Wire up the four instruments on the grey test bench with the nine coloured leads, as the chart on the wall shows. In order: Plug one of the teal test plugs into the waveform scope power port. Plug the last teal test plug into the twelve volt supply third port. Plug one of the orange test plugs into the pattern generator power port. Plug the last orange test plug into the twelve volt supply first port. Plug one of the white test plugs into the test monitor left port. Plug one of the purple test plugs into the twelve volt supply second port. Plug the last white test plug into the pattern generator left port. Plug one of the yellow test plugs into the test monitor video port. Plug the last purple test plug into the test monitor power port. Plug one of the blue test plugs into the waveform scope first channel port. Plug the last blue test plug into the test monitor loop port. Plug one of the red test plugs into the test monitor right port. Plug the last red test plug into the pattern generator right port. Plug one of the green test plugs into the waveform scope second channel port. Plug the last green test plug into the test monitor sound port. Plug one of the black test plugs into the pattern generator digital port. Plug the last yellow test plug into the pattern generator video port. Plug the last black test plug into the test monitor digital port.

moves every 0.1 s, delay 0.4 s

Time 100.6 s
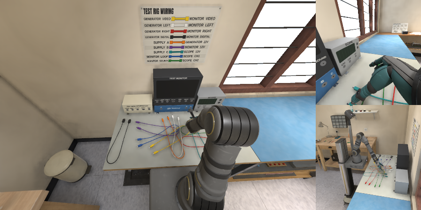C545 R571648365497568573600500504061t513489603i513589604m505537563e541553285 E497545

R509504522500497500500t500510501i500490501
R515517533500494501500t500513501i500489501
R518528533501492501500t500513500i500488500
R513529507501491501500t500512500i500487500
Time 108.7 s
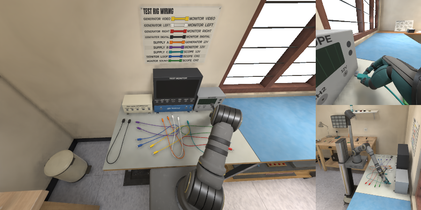C545 R620666395498570571600501501001t513528604i514547605m506538553e562582313 E497545

hold
R500500505t501507498
R500500508
R500500510
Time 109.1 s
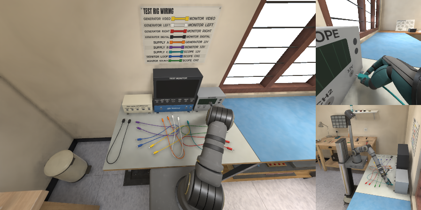C545 R620667399499570572600501501002t513528604i513548606m506538553e561585315 E497545

R500500509
R500499509
R499500508
R499500506
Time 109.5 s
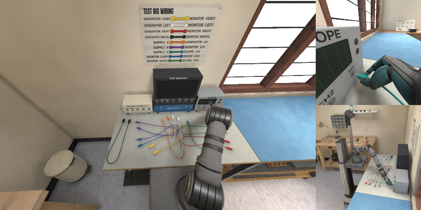C545 R620667401499570571600500501002t514528604i513548606m506538553e560586316 E497545

Rt502509497i502490496
Rt502511496i502488495
Rt503513496i503486494
Rt503515495i503485494
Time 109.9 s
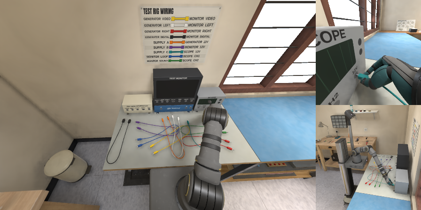C545 R620667404499570571600501501002t513528604i513548606m506538553e558588318 E497545

R499500502t504520492i504480490
R496500503501499500500t505530484i505470481
R494501503t506533481i507467478
R494501504t506533481
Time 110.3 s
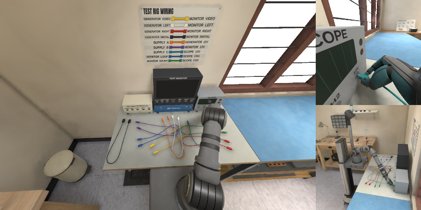C545 R620667404499570572600501501002t513528604i514547605m506538553e558588318 E497545

R495501506
R495500507
R496500508t504532482
R495500509
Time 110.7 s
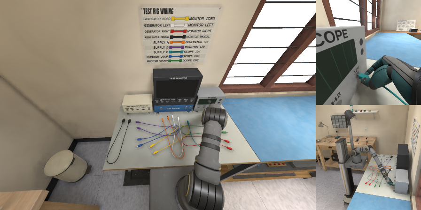C545 R619668404499569572600500501000t514530603i513547605m506538553e558588318 E497545

R495501510
R495501511
R494501512500499500500
R494501513
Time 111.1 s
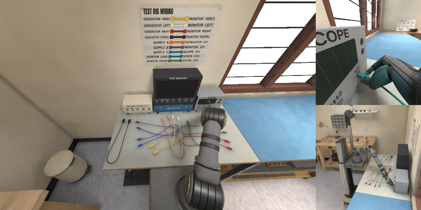C545 R619667405499569572600500501000t515530603i513547605m506538553e557589319 E497545

R494501510t503532482i508466477
hold
Rt501529484i508464477
hold
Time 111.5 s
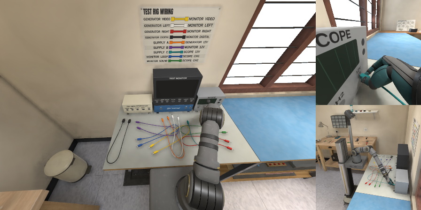C545 R618667407499569572600500501000t515531603i513548605m506538553e556590320 E497545

hold
Rt501525486i508463476
hold
R496500503t501525485i509461475
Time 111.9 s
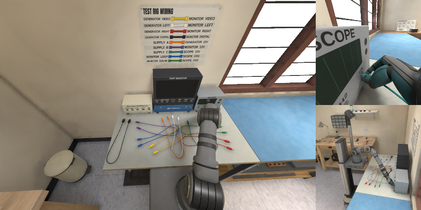C545 R618668408499570572600500501000t515534602i513550606m506538553e555591321 E497545

R496501507i509461474
R496501511
R497501508t501527484
R499501503
R500501500t504529482i509462475
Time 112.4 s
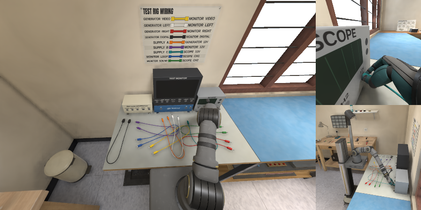C545 R618668408499569572600500501000t515534602i513551606m506538553e554592321 E497545

R500500498
hold
R500500499
hold
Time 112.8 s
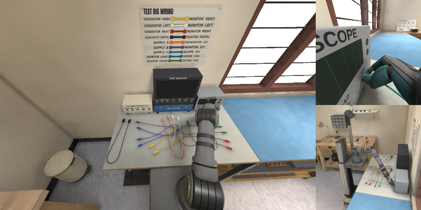C545 R619668409499570572600500501000t514534602i513551606m506538553e555592321 E497545

Rt502527485i508464478
Rt500521490i506470484m500500499
Rt500513494i504479491
R500500500t500505498i501493498
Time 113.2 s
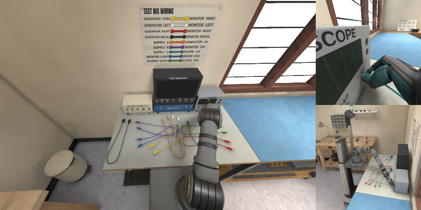C545 R619668408499569572600500502000t515534602i513551606m506538553e556591320 E497545

R500500501t500500499i500501500m500500501
Rt500499500i500501500m500500501
Rt500499500i500501500
Rt500498500i500502499
R501498498t500494500i500505499m500500501
R501487489t499486501i500510499m500501503
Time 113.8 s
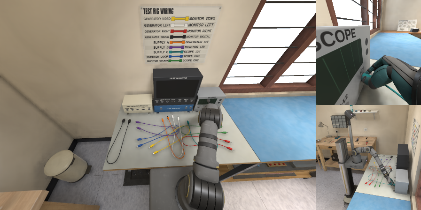C545 R619668408498569572600500502002t515531603i513553606m506538553e556592320 E497545

R498475479t498486502i500508500m500499505
R480469475t498492501i500504500m500500505
R459472477t499497501m500500505
R442481481501499500500m500499504
R434490483m500499503
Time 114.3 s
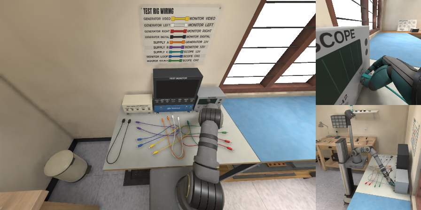C545 R619666406498569572600500502014t515522603i513560605m506538555e557586317 E497545

R432497480e474474484
R433501476
R437503467
R442504460500499500500
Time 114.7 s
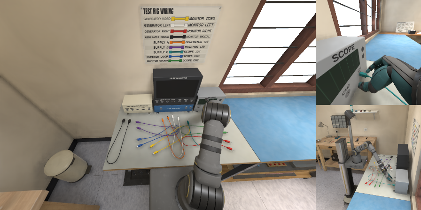C545 R605657398498569573600500502020t513517605i513562605m506537561e550573311 E497545

R448504452
R454504447
R460504445
R465505446
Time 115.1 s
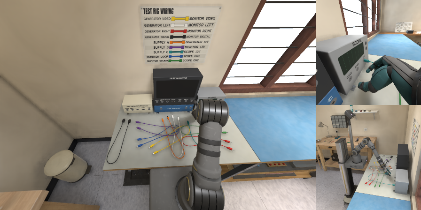C545 R583657389498568573600500503020t513517605i513562605m506537562e542565305 E497545

R472508455
R479512468
R487517486
R494519500
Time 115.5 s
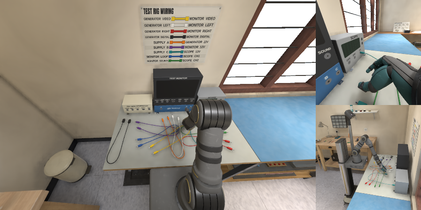C545 R567658371497568573600500504020t513517605i513562605m506537562e538558297 E497545

R498514505
hold
hold
hold
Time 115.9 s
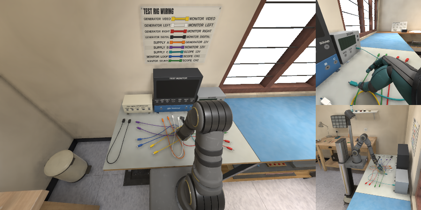C545 R560662362498568573600500503020t513517605i513562605m506537562e535560299 E497545

R503505511500499500500t500503500i500497500
R506510521t500506499i501495499
R508515529500498500500t500502500i500498500
R507517529
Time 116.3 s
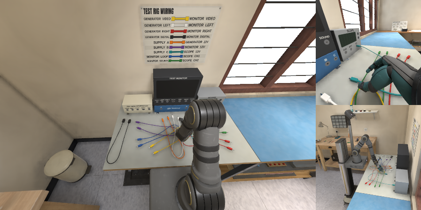C545 R559665363498568573600500503020t513517605i513562605m506537562e535561301 E497545

R505517522499499500500t499499500
R504517515
R502515507
R501515503
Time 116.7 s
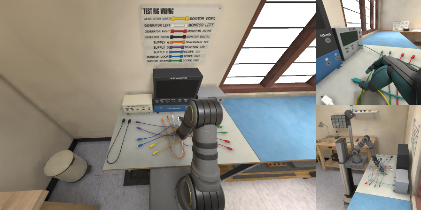C545 R561668370497568573600500505015t513520604i513559605m506537562e536566306 E497545

R501512501
R501508500
R501504500
hold
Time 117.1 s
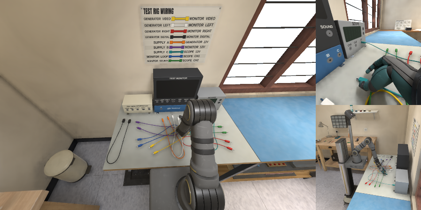C545 R562674374496569572600500505016t513520604i513560605m506537562e536571311 E497545

hold
R500500500
hold
Rt500502500i500497500
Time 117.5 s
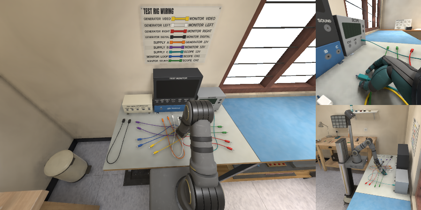C545 R562677375496569572600500505016t513520604i513560605m506537562e537573313 E497545

Rt500504500i500495500
Rt500504500i500495500
Rt500504500i500495500
Rt500504500i500495500
Ri500495500
Rt500504500i501494500
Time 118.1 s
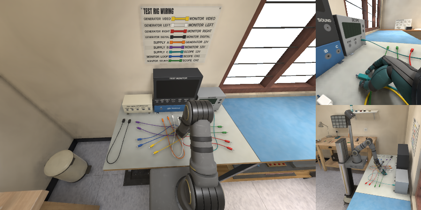C545 R562677375496569572600500505011t513523604i513556605m506537562e536573313 E497545

Rt500504500i501494500
Rt500502500
Rt500506498i501493497
Rt501513495i502486494m500500498
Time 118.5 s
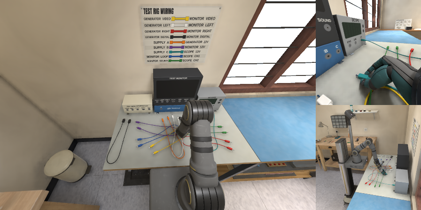C545 R562677375496569572600500505004t513527604i513550606m506537562e536573313 E497545

Rt502519492i503482491m500500497
Rt502518493i503483492
Rt501516495i502485494m500500497
R500497500t501509497i499490496
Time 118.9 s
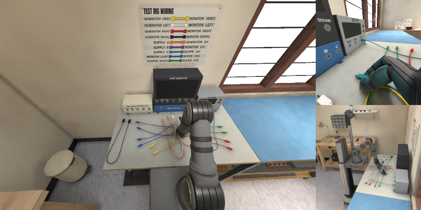C545 R562677375496569572600500505002t513527604i513547605m506537561e536573313 E497545

R500484500t502507498i499492497m500500497
R502469502
R510459512t502508498m500500497
R519459524499502500500
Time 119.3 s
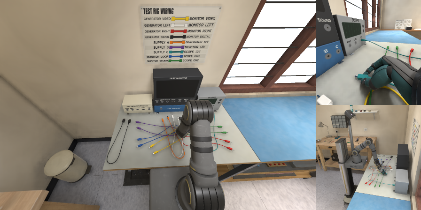C545 R562677375496569572600500505001t512528604i513547605m506537558e536573313 E497545

R526475534498503500500
R527494540498503500500m500501498
R521508539
R511511537t502511497i502490497
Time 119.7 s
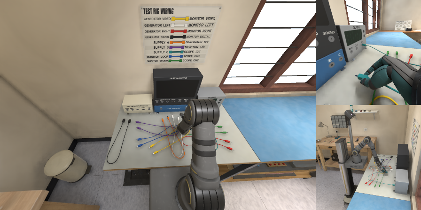C545 R565665378497569572600500505002t513527604i513547605m506537555e537565306 E497545

R504510530500501500500t502513496i502488496
R500508524t501514495i502486494
R500505515t502516494i503484493
R500502508t501510497i502490496
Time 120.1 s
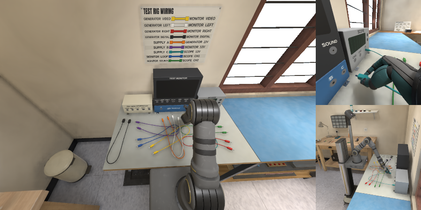C545 R572665391499571571600500502002t513528604i514547605m506538553e539570311 E497545

Rt501508498i500492497
Ri498491497
Rt502508498i500491497
hold
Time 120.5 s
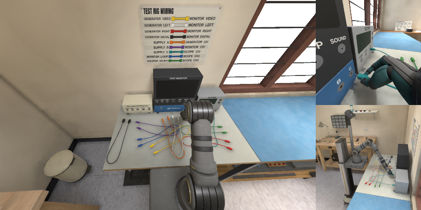C545 R573667398499571571600500501001t513528604i517547606m506538553e538575314 E497545

hold
hold
R501500503
R502500506501500500500
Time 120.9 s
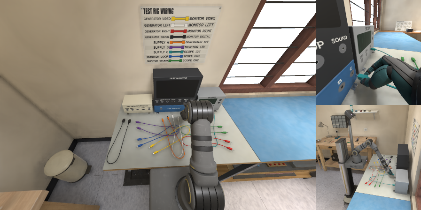C545 R572667398499571571600500501002t513528604i514548606m506538553e538575314 E497545

R502500508
R501500507
R500500508
R499500508
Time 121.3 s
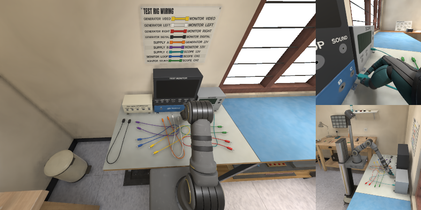C545 R573667399499570571600500501002t514528604i513548606m506538553e538575315 E497545

R499500507
Rt502510497
R500500503t502511497i502489496
Rt503513496i503487495
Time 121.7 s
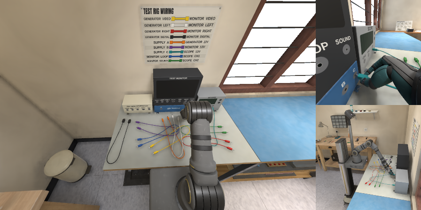C545 R573667401499570571600500501002t513528604i513548606m506538553e538577316 E497545

Rt503515495i503485494
Rt503516494i502483493
Rt504518493i502481491
Rt504521491i503478489
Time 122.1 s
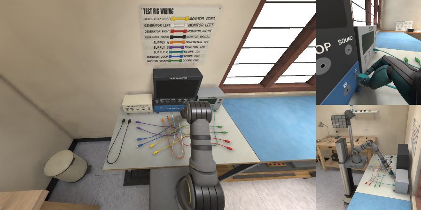C545 R573667402499570571600500501002t513528604i514548606m506538553e538577316 E497545

R496500502t506532483i507468480
R494500502t506534481i508467478
R493501504t506535480i508465477
R494501505
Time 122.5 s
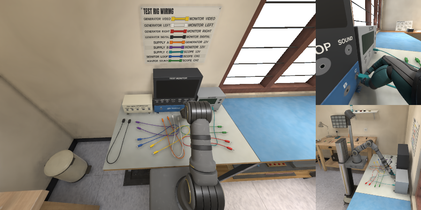C545 R573667402499570571600500501001t513529604i513547605m506538553e538577316 E497545

R496501506
R496500507
R496500509
R496500510
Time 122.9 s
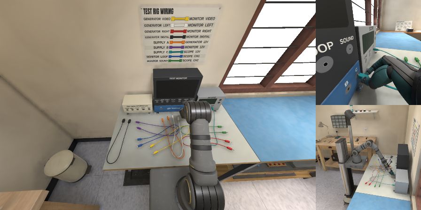C545 R572667402500570571600500501000t514530604i513548606m506538553e538578317 E497545

R496501510
R496501510t506533481
R496501510
R495500508
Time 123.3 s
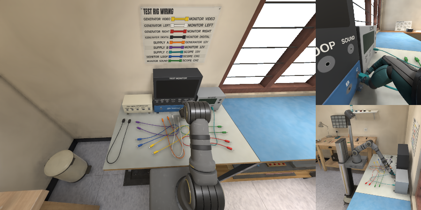C545 R571667404500570571600500501000t513531604i513548606m506538553e538578317 E497545

R495500508
Rt505531482i509463475
Rt504532481
hold
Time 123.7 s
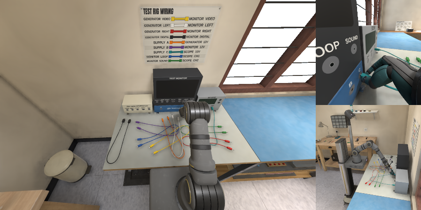C545 R571667405500570571600500500000t514532603i513549606m506538553e538579318 E497545

hold
R499501502t502517493i504478491
R501501498500500500500t501500500i500499500
R502500497t501499500i500501500
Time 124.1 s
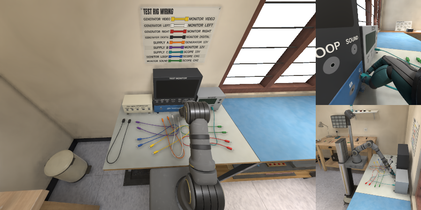C545 R571667405500570571600500500000t513532603i513549606m506538553e538579318 E497545

Rt500498500
Rt500498500i500501499
Rt500498500i500501499
Rt500491500i500508499m500499504
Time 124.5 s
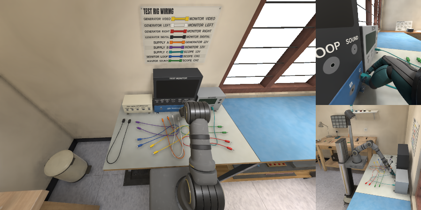C545 R572668404500570571600500500002t513530604i513552607m506538553e538579317 E497545

Rt500490500m500499503
R501500498501499500500t500493501i500505500m500499506
R501500496502499501500t500498501m499500505
R501500494m499500505
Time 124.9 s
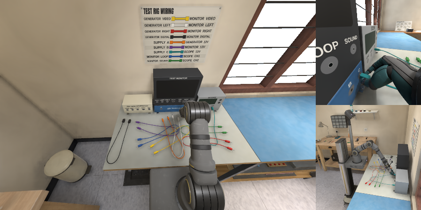C545 R572668404500570571600500500006t513527604i513554606m506537554e538579317 E497545

R501500494502499501500i500499500m500500502
Rm500500502
hold
hold
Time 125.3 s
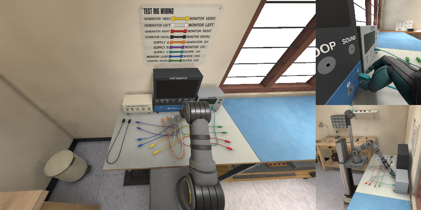C545 R572668403499569572600500501015t513520605i513559606m505536560e538578316 E497545

hold
Rt500505500i500494500m500500501
hold
Rt499505500i500494500
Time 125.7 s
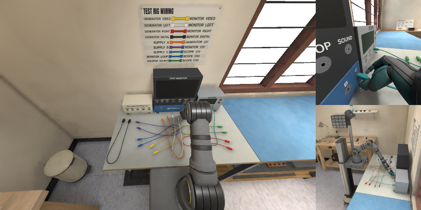C545 R572668402498568573600501502014t513520605i513559606m505536562e538577316 E497545

Rt499505500i500494500
Rt500505500i501494500
Rt500505500i501493500
Rt500501499i500497499
Rt501514494i502484493m500500499
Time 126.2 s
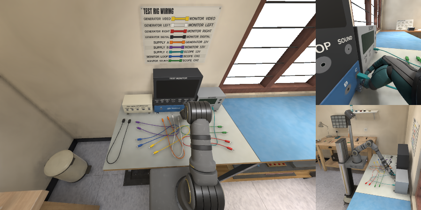C545 R572668402498568573600501502005t513526605i513552606m505536563e538577316 E497545

Rt504528487i506472484m500500497
Rt505536480i508465477
Rm500500497
Rm500500497
